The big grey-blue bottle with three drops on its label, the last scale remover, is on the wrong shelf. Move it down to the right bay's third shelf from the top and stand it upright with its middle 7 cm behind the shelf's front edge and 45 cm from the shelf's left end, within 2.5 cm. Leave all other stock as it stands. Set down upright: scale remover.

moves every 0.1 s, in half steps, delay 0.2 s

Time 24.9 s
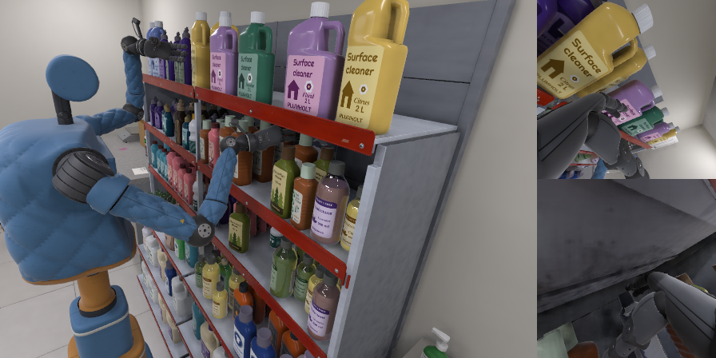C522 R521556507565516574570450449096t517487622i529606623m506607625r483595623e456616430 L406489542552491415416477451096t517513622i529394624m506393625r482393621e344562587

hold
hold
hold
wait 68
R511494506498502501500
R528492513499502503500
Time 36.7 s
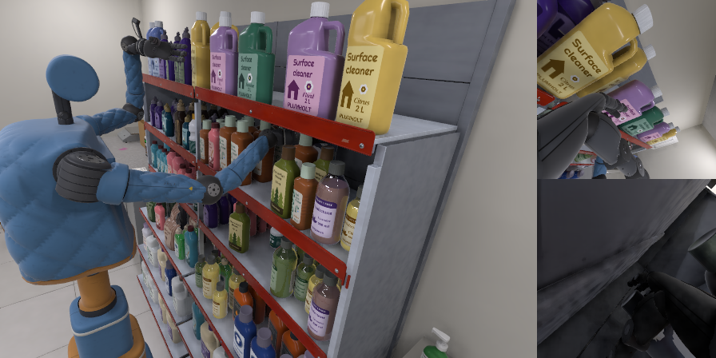C522 R557552514578498562561480423096t517475616i531619615m506618617r481613616e458592451 L406489542552491415416477451096t517513622i529394623m506393625r482393621e344562587

Rm500505496r499506495
hold
hold
Rt500499498
R497498495
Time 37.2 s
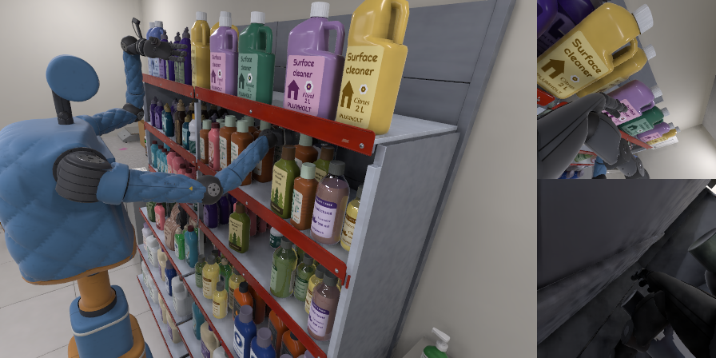C522 R557552514578498562561479423096t516464608i532629607m506631608r480630604e458592451 L406489542552491415416477451096t517513622i529394623m506393625r482393621e344562587

R498500492
R498504490500502500500
R497506488501502502500
R499506489503502501500
R499506489503502501500
R500508491503502501500
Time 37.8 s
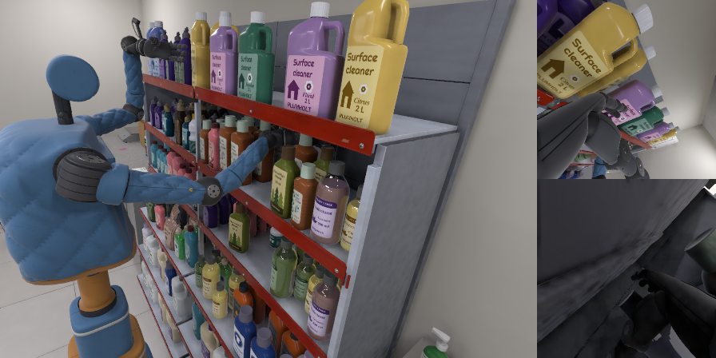C522 R557553513579499562560480423096t516463606i532629607m506631608r480631604e458594451 L406489542552491415416477451096t517513622i529394623m506393625r482393621e344562587

R500508491505502502500
R499508494
R497508495503502501500
R499508494503502501500
R499508494504502500500
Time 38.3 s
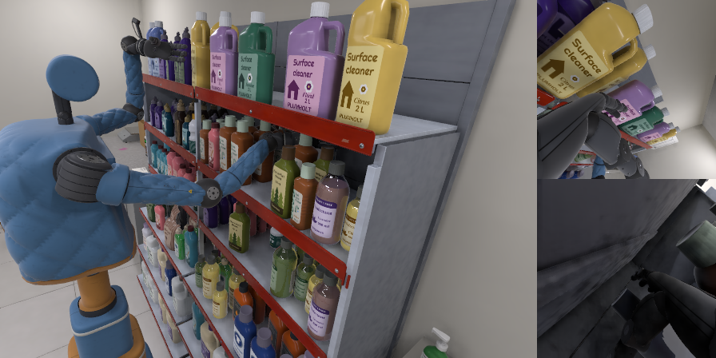C522 R558555512580498560559483421096t516463606i532629607m506631608r480631604e458595451 L406489542552491415416477451096t517513622i529394623m506393625r482393621e344562587

R497508495504502500500
R498508496503500501500
R498508496503500501500
R497508495503500503500
R497508495
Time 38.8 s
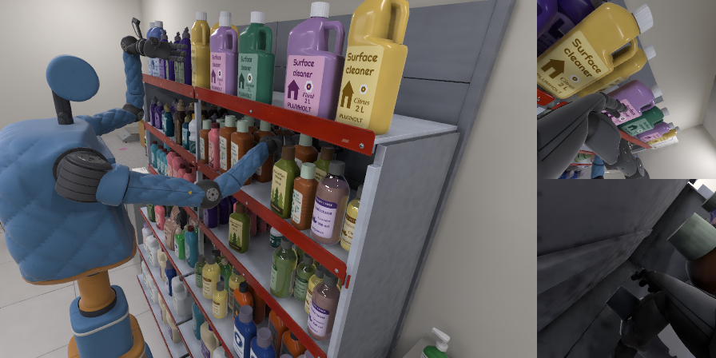C522 R558558511581496559558486420096t516463606i532629607m506631608r480631604e457596451 L406489542552491415416477451096t517513622i529394623m506393625r482393621e344562587

R498508496503500501500
R498508496
R497508495503500501500
R497508495
R497508495503500501500
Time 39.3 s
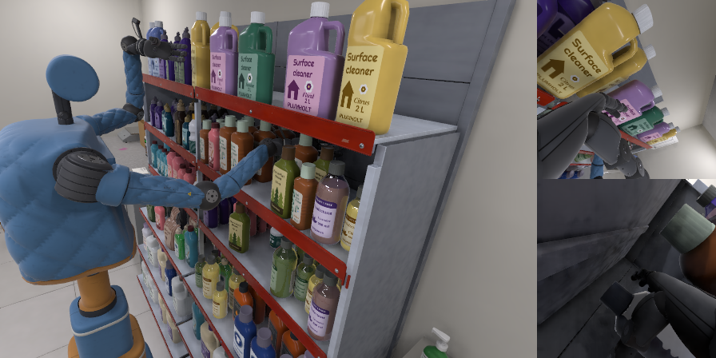C522 R558562511581496559558489420096t516463606i532629607m506631608r480631604e457597451 L406489542552491415416477451096t517513622i529394623m506393625r482393621e344562587

R497508495503500501500
R497508497503500501500
R497508497
R496508495501502502500
R497508495
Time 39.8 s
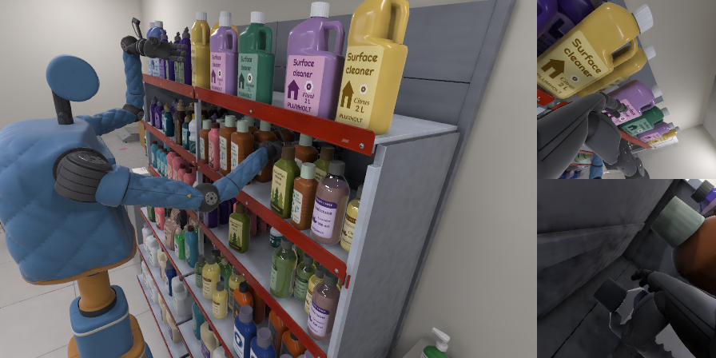C522 R558565510581496559559491419096t516463606i532629607m506631608r480631604e456599451 L406489542552491415416477451096t517513622i529394623m506393625r482393621e344562587

R496508495503500501500
R496508495503500503500
R496508495
R496508495501500502500
R496508495
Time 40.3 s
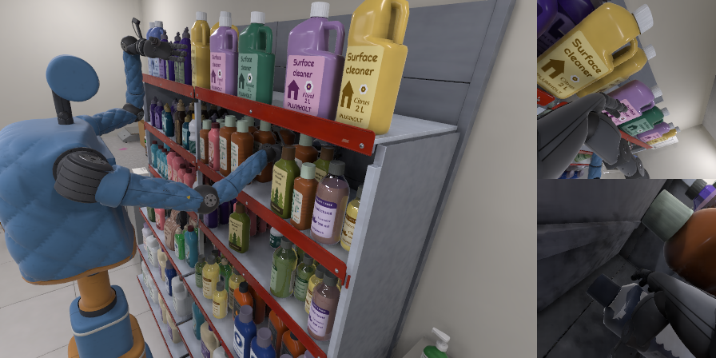C522 R558568510581496558558494419096t516463606i532629607m506631608r480631604e455601451 L406489542552491415416477451096t517513622i529394623m506393625r482393621e344562587

R496506495501500502500
hold
hold
hold
hold
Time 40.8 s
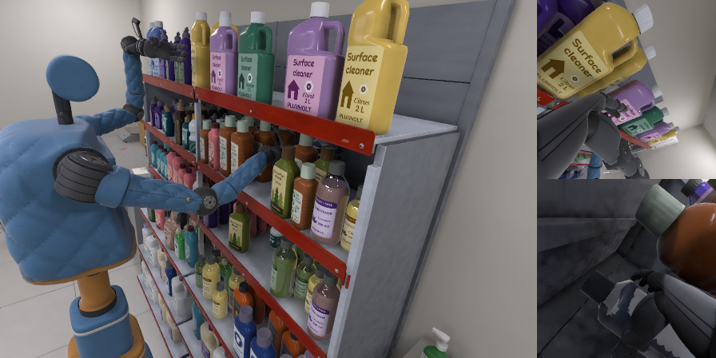C522 R557570510581497558558495419096t516463606i532629607m506631608r480631604e455602450 L406489542552491415416477451096t517513622i529394623m506393625r482393621e344562587

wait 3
R498496496502502499500t501504503i500496504m500495504r500496504
Rt501505503r501495504
Rt500505503i499495504m500495504r501495504
Rt500504505i499494504m500495504r501495504
Rt500504505i499495504m500495504r500496504
Rt500505505m500495504r500496504
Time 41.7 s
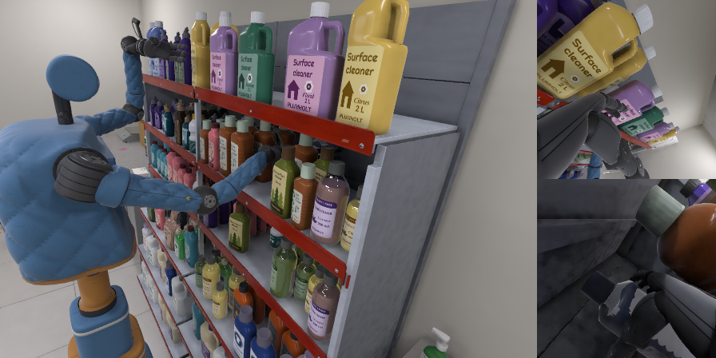C522 R558570510582496558557496418096t517468609i531625610m506626611r480626608e455602451 L406489542552491415416477451096t517513622i529394623m506393625r482393621e344562587

Ri500497503m500495504r501495504
Rt500503501i499495503m500495503r501494504
Rt500502501i499495504m500495504r501494504
Ri499495503m500495503r501494504
Ri499495503m500495503r501494503
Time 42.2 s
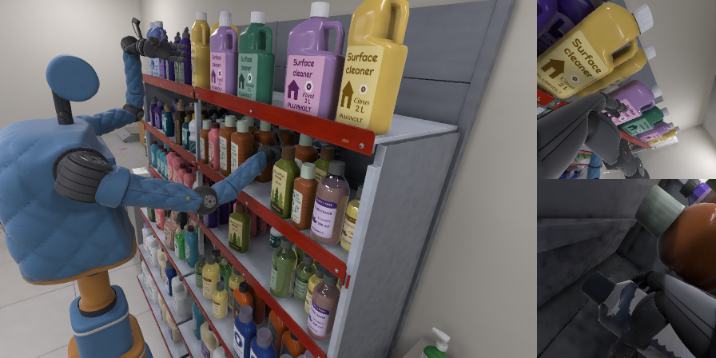C522 R558570510582496558557496418096t517474615i530619616m506619618r481619614e455602451 L406489542552491415416477451096t517513622i529394623m506393625r482393621e344562587

Rt500501500i499494503m500495503r501494503
Rt500503500m500495503r501495503
Rt500504501i500496502m500495502r500496502
Rt500504502i500497502m500495502r500495501
Rt499505503m500495501r500495501
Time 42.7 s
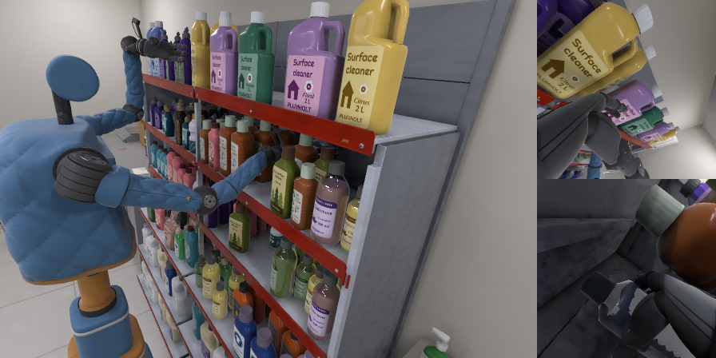C522 R558570510582496558557496418096t517477617i530610621m506611623r482610620e455602451 L406489542552491415416477451096t517513622i529394623m506393625r482393621e344562587

Rt499505503i500497502r500495501
Rt500506503i500496502m500494500r501494500
Rt500505503i500496502m500494501
Rt500505502i500501500m500494500r500496500
Rt500505501m500495500r500495500
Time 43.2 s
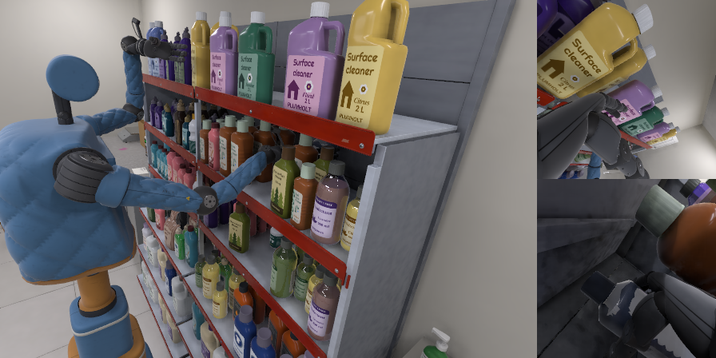C522 R558570510582496557557496418096t517484621i529607623m506604624r483602621e455602451 L406489542552491415416477451096t517513622i529394623m506393625r482393621e344562587

Rt500504501i500501499m500495500r500495500
Rt500507501m500495500r500495500
Rm500495500r500495500
Rt500501501i500499501m500499500r500499500
Rt500514504i499492503m500496500
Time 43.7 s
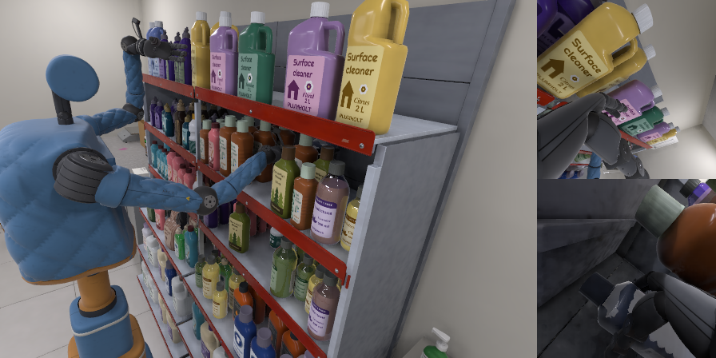C522 R558570510582496558557496418093t517491623i529605624m506595625r483594621e455602451 L406489542552491415416477451096t517513622i529394623m506393625r482393621e344562587

Rt501528504i499484504m500492500r500499500
R496494500t501537502i499479504m500487500r500496501
R496490502t500531500i499481503m500486499r500494501
R496482502499498498500t501530499i499480503m500485499r501491500
R495478498i499482502
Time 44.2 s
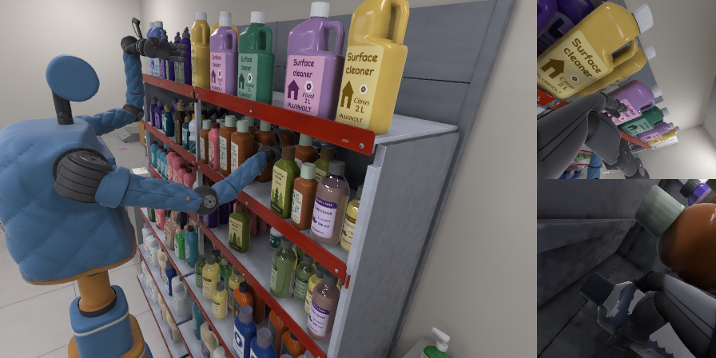C522 R558570510582496557557496418077t517503626i528599626m506594625r483594621e455602451 L406489542552491415416477451096t517513622i529394623m506393625r482393621e344562587

R496476495i499484502m500485498
R495476494i499486502r500491500
R493478494
hold
R494486496500500500500t506528500i499485502r500491500
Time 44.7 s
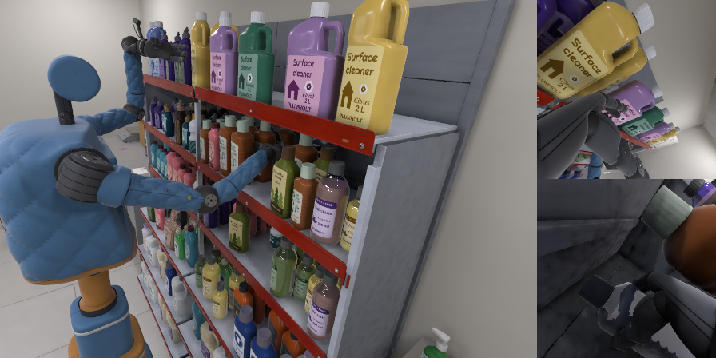C522 R558568511581497558558495419072t514505625i528594627m506592625r483592621e455601451 L406489542552491415416477451096t517513622i529394623m506393625r482393621e344562587

hold
hold
Ri499485502m500486499r500493501
hold
R494490496
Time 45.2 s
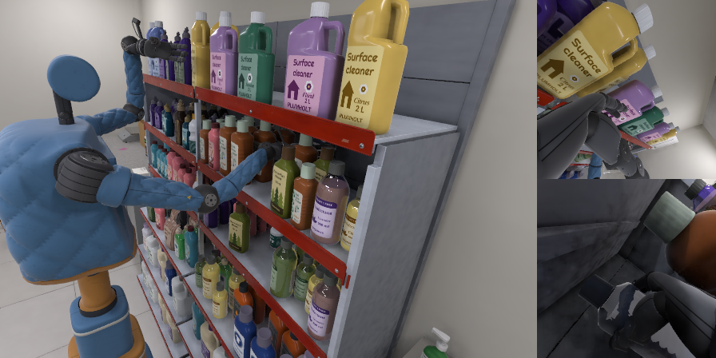C522 R558567510581496558558495419073t516504625i528595627m506592625r483592621e455600451 L406489542552491415416477451096t517513622i529394623m506393625r482393621e344562587

R492490497i500486502r500492500
hold
hold
hold
R492488502500496500500
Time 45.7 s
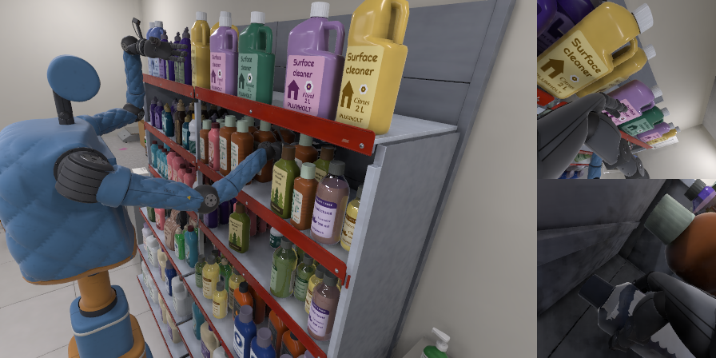C522 R557566510581496558558495419073t516504625i528595627m506592625r483591621e455601451 L406489542552491415416477451096t517513622i529394623m506393625r482393621e344562587

R487484506502492499500e502496495
R484484509504488498500e504498494
R485488516503486501500t505528500i500486502r499492500e501498497
R484488518503484501500i500486502r499492500e499500498
R480486518502482499500i500486502r499492500e502502495
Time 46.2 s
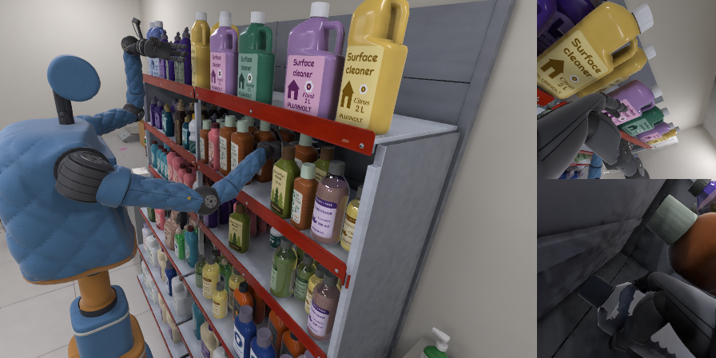C522 R556565512578495563563496422073t516504625i528596627m506592625r483591621e455601450 L406489542552491415416477451096t517513622i529394623m506393625r482393621e344562587

R470486516500482500500i500486502r499492500
R463486515500482500500i500486502r499492500
R458484508500482500500i500486502r499492500
R454482501499484498500i500486502r499493500
R453484493499488498500i500486502r499493500
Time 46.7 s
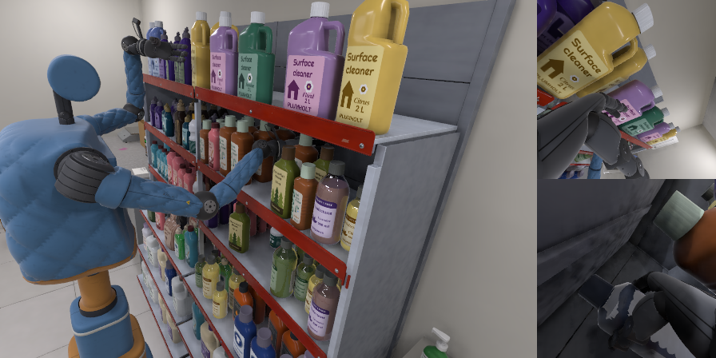C522 R549564519566495575575498433073t517504625i528596626m506592625r483591621e455605448 L406489542552491415416477451096t517513622i529394623m506393625r482393621e344562587

R453486489500492500500i500486502r499493500
R453486484i500487502m499487499r499493500
R451488481500498500500i500487502m499487499r499492500
R451490481i501487502r499493500
R451490481i501486502r499493500
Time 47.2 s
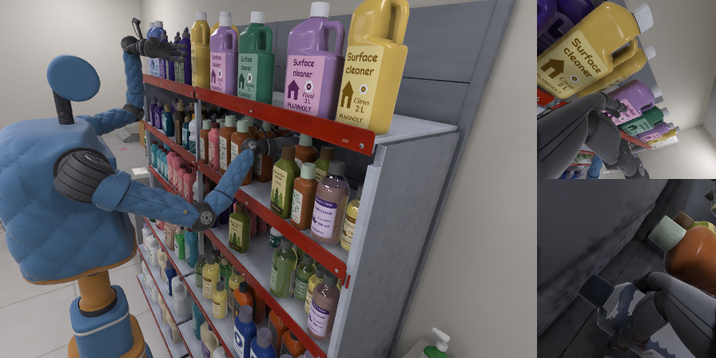C522 R537562517559495581581497441073t517504625i528596626m506592625r483591621e453612442 L406489542552491415416477451096t517513622i529394623m506393625r482393621e344562587

R451492479502502499500i501486502r499493500
R452492476502504499500t503528500i501487502m499486499r499492500
R453492475499506498500i501487502m499486499r499492500
R456492472499508498500i501487502m499486499r499492500e491514491
R457494469500506500500i501487502m499487499r499492501e499510483
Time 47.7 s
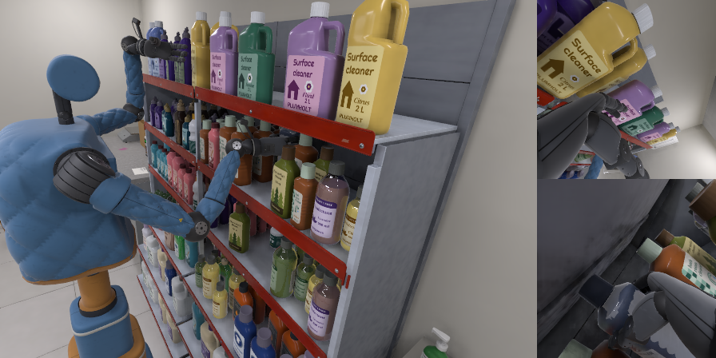C522 R524562512560495580580498440073t517504625i528595627m506592625r483591621e449620439 L406489542551491415416477451096t517513622i529394623m506393625r482393621e344562587

R458492466500506500500i501487502m499487499r499492501e501510482
R459492464500508500500t504528500i501487502m499486499r499492500e494514487
R456492461500508500500i501487502m499486499r499493500e489516490
R449494455500508500500i501487502m499486499r499493500e487520486
R440494446500510500500i501487502m499487499r499492500e485522483
